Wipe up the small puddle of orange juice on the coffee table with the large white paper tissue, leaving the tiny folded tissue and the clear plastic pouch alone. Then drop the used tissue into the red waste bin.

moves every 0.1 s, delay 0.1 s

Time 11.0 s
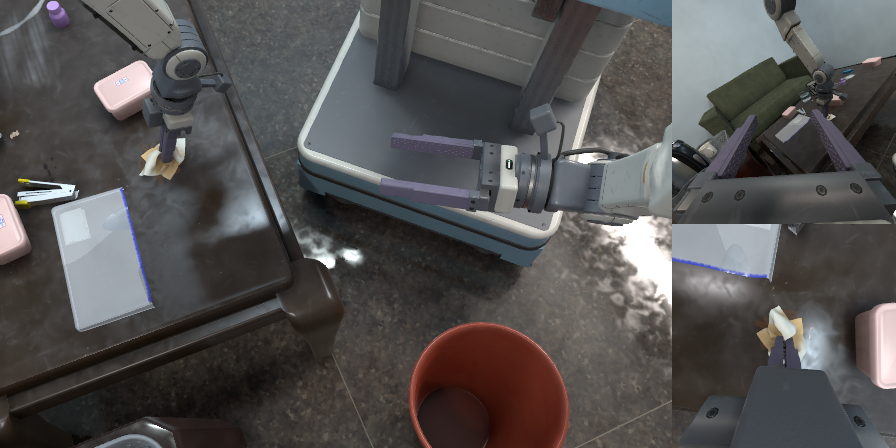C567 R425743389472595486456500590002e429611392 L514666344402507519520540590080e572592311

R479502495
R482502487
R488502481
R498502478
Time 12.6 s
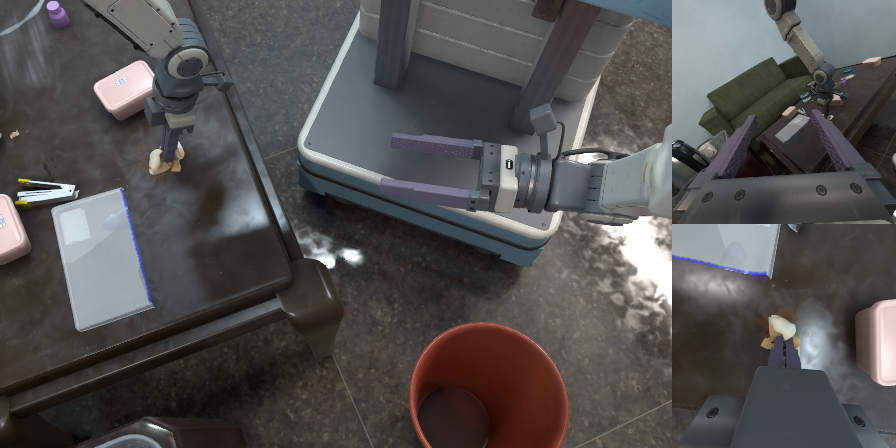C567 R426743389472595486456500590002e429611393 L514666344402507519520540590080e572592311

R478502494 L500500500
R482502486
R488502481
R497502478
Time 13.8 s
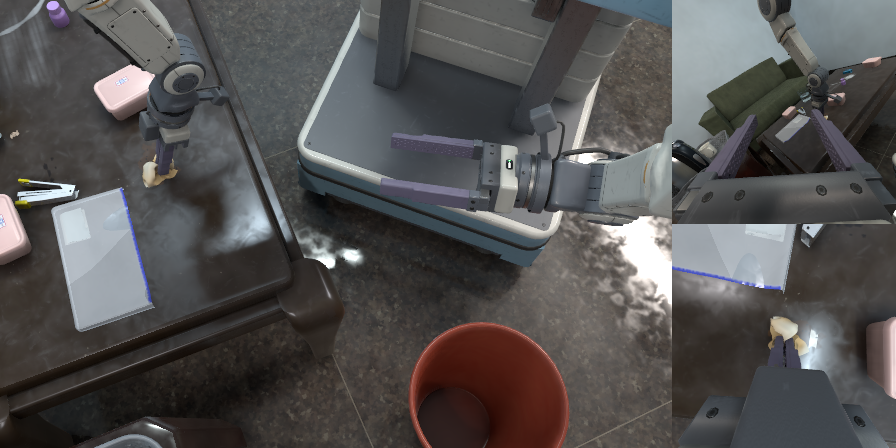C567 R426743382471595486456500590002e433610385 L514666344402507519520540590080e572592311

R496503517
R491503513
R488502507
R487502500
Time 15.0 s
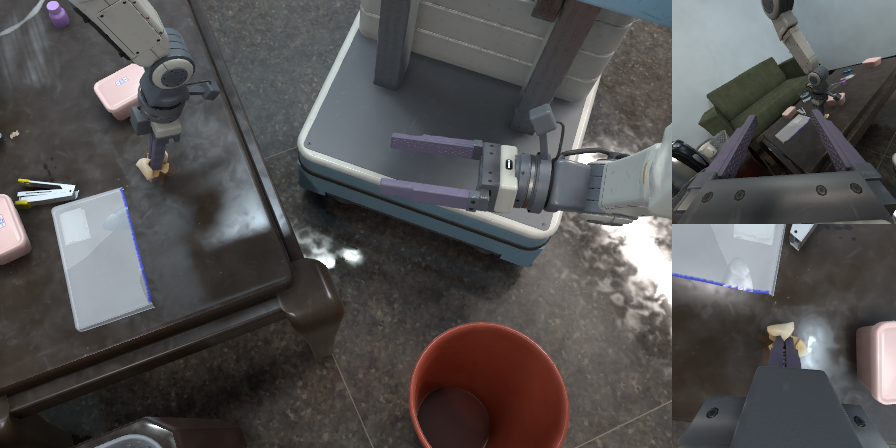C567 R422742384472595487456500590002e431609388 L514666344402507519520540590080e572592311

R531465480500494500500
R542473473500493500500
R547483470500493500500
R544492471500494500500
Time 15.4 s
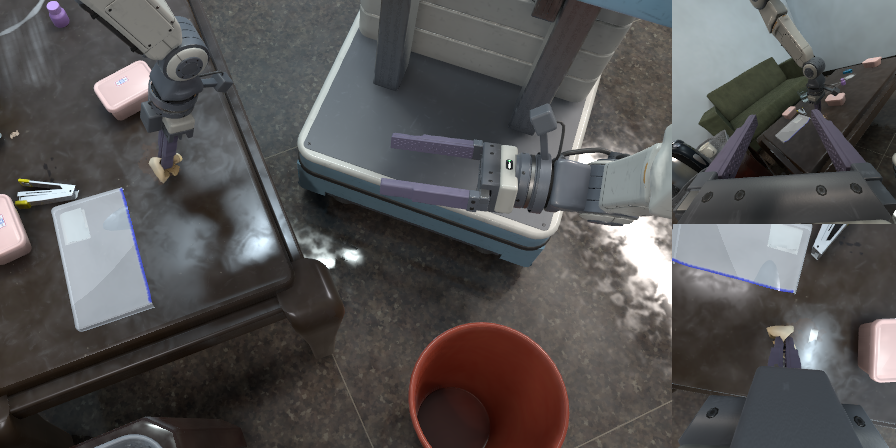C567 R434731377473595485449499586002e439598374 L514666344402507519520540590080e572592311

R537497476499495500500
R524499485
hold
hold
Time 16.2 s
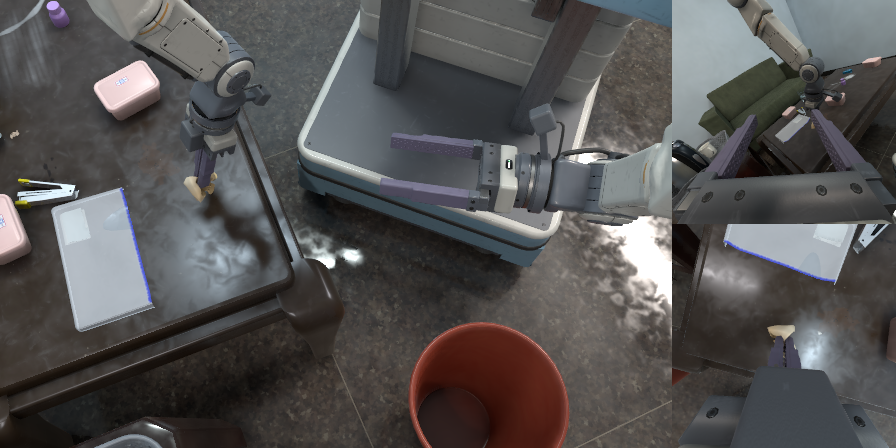C567 R446729369473595482445500583002e448599364 L514666344402507519520540590080e572592311

R514499490500495500500 L500498494498499500500
R529498480499489500500 L500497488496499501500
R545497469499484500500 L501495481495498501500
R553497465498482500500 L501494478494498502500
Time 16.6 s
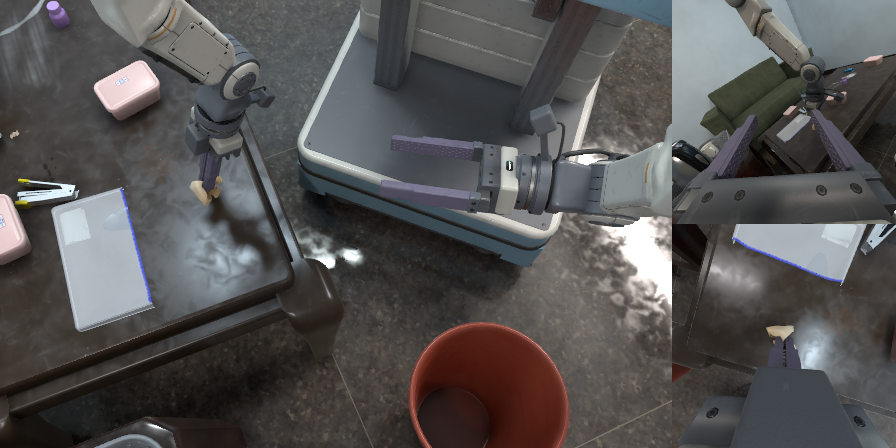C567 R451729365475595480439500579002e456599358 L514666341402507518519542589080e573590311

R557497463498480500500 L502493475493497502500
R558498462497480501500 L502492473492497502500
R558499461497480501500 L502490471491497501500
R558500461497480500500 L503489469491497501500
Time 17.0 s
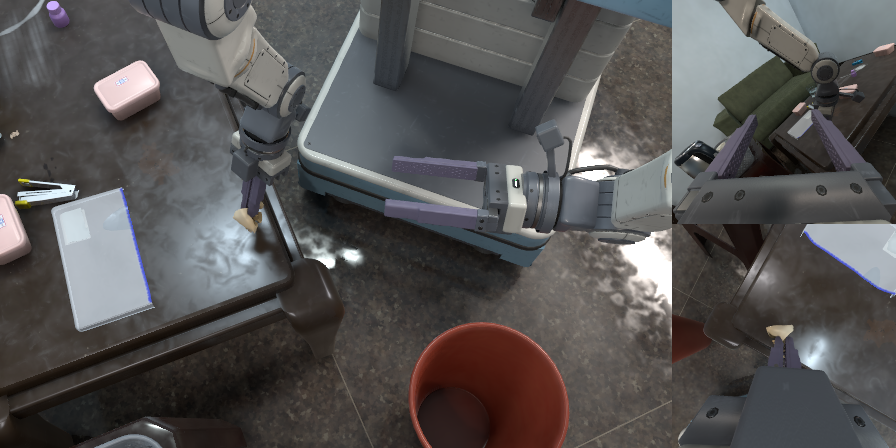C567 R468728354479594474424501565002e473599349 L514664334401506515516549586080e575588311

R558500462498480500500 L504487468490496502500
R558501462498479500500 L505487467490496502500
R558502462498479500500 L505486466489496502500
R558503462498479500500 L506485466490496501500
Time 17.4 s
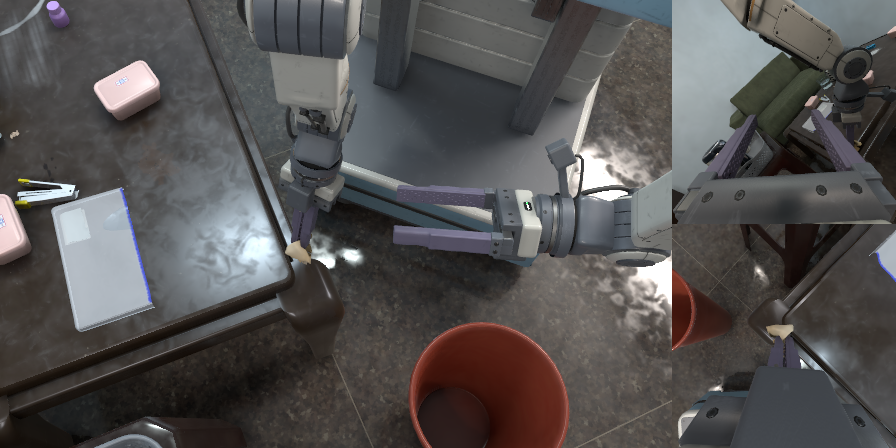C567 R491728339486593466409502542002e501598343 L516659321401506509511560579080e579581312

R558505462498480500500 L506484467490496501500
R559506462497480500500 L508483467490496501500
R558508463497480500500 L508483468490496501500
R558509463497480500500 L508483470490496501500
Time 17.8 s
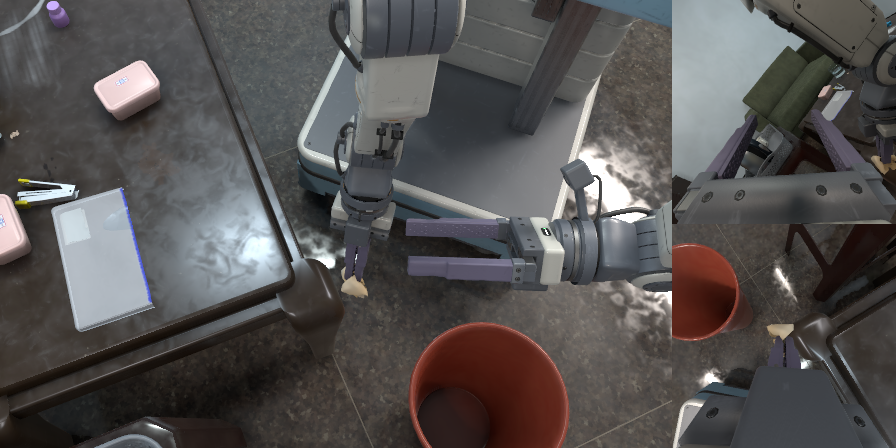C567 R511730326495592461402502519002e518599344 L518653310400505504507569572080e583576313

R557511463498480501500 L508483472490496501500
R557514464498480501500 L508483473491497501500
R556517465498480500500 L508483475492497501500
R556520465498480500500 L508484477493497501500
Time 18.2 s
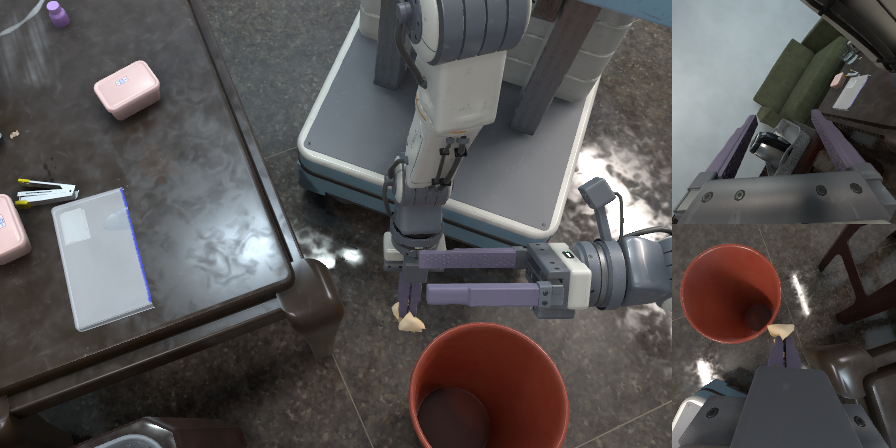C567 R529734315502591459400501499002e526602345 L521648301400505500503576564080e585573314

R554525466498479500500 L507486481493497501500
R551528468498480500500 L506488484494498500500
R543529474498482500500 L504493490
R533526480498486500500 L502496495
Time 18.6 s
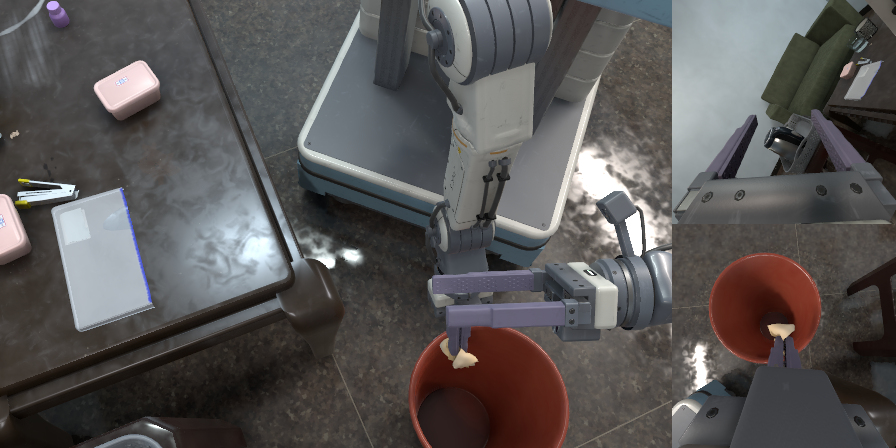C567 R548742303512590458403501474002e533614349 L523643294400504496501582558080e588570315

R520517488498491500500
R509508494
hold
hold
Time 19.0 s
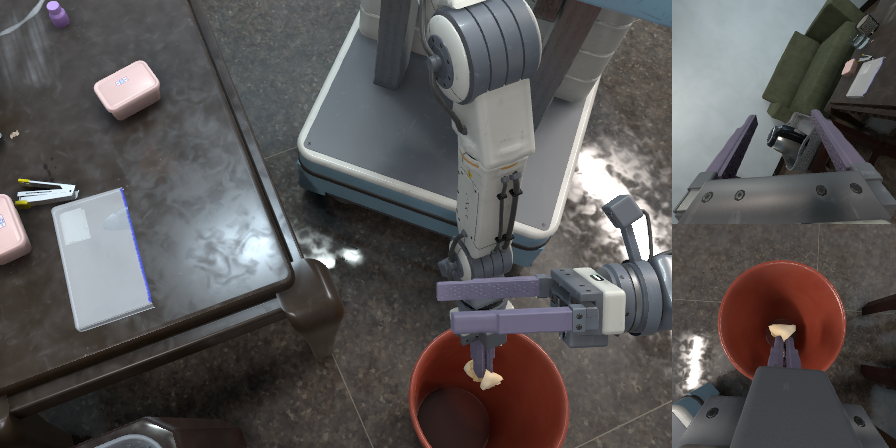C567 R557749298517589458408500462002e534625352 L524642293400504496501582557080e588569315

hold
hold
R500500500500500500528
hold
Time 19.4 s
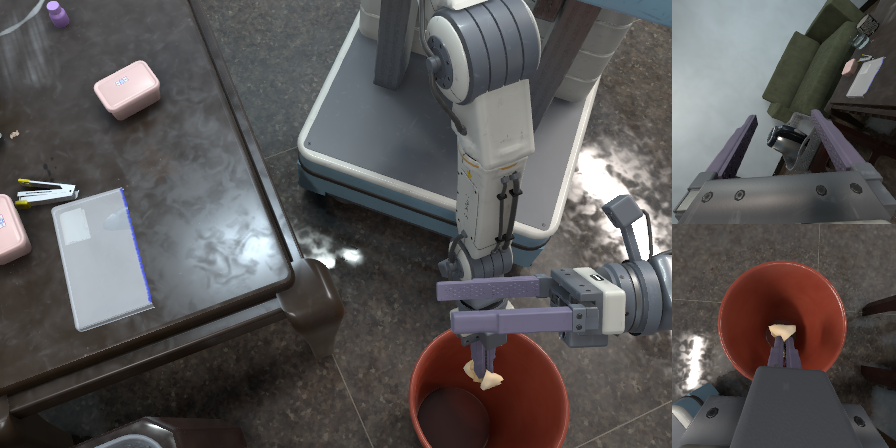C567 R556749298517589458408500462002e534625352 L524642293400504496501582557080e588569315

hold
hold
R499499500500500500540
R499494501
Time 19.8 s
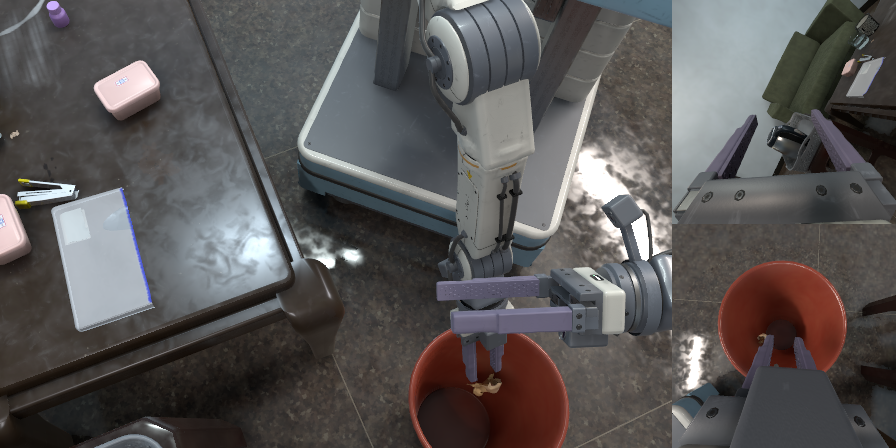C567 R557749298517589458408500462030e534625352 L524642293400504496501582557080e588569315

R499486503
R498474507
R495465512
R492458519
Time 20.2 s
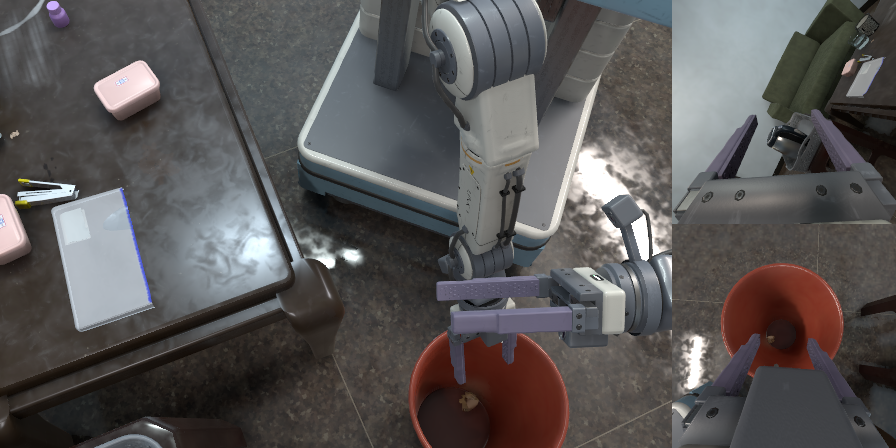C567 R556745299517589458408500462070e535620351 L524642293400504496501582557080e588569315

R490456524
R490462525
R492471521
R494484514
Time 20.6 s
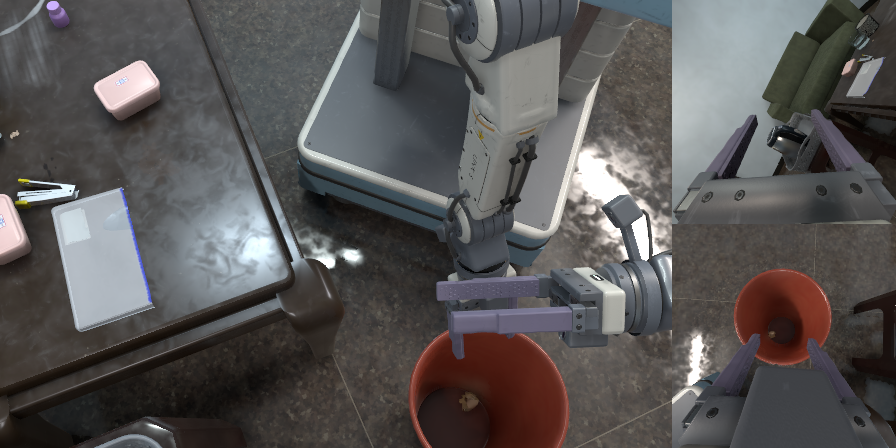C567 R553730306517589458408500462070e535602349 L524642293400504496501582557080e588569315

hold
hold
hold
hold
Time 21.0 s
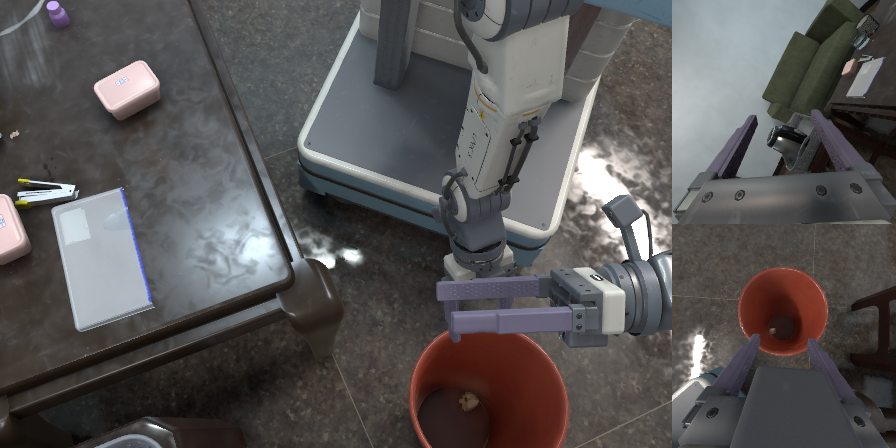C567 R552726309517589458408500462070e535597349 L524642293400504496501582557080e588569315

hold
hold
hold
hold
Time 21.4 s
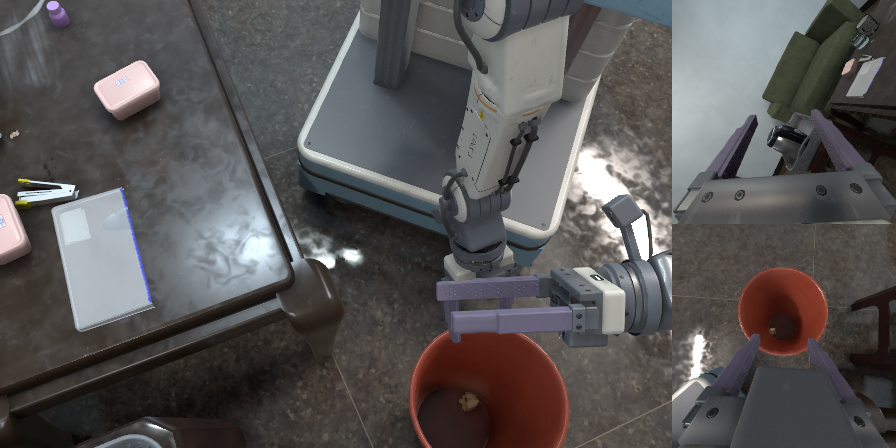C567 R552726309517589458408500462070e535597349 L524642293400504496501582557080e588569315

hold
hold
hold
hold
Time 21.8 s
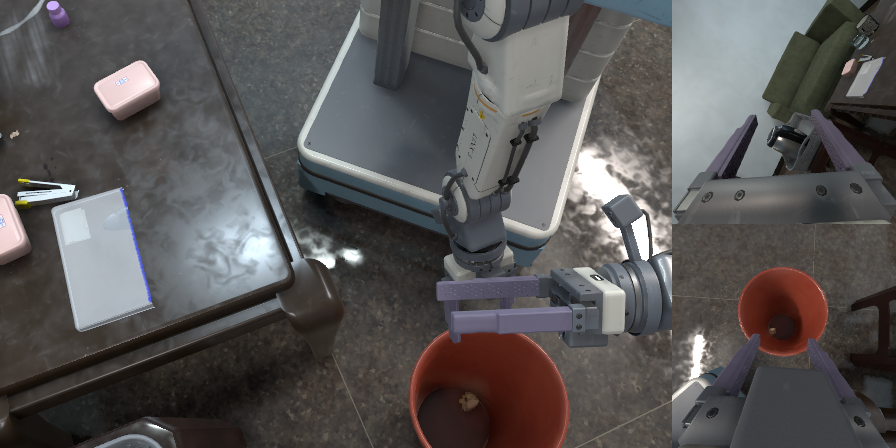C567 R552726309517589458408500462070e535597349 L524642293400504496501582557080e588569315

hold
hold
hold
hold
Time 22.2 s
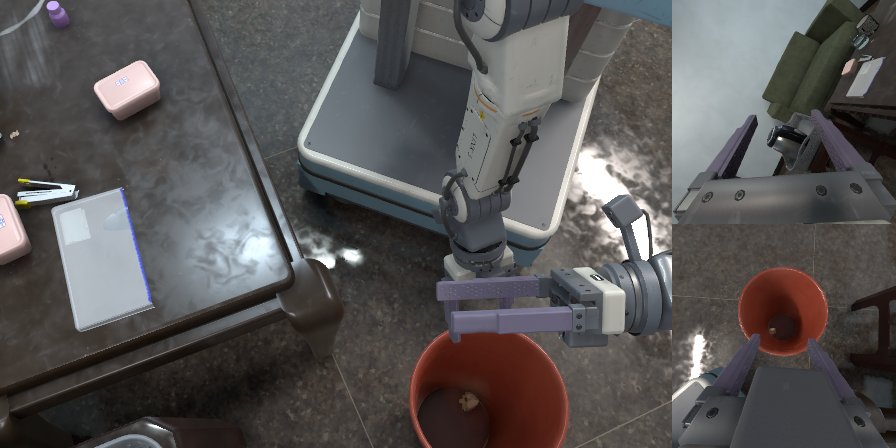C567 R552726309517589458408500462070e535597349 L524642293400504496501582557080e588569315

done
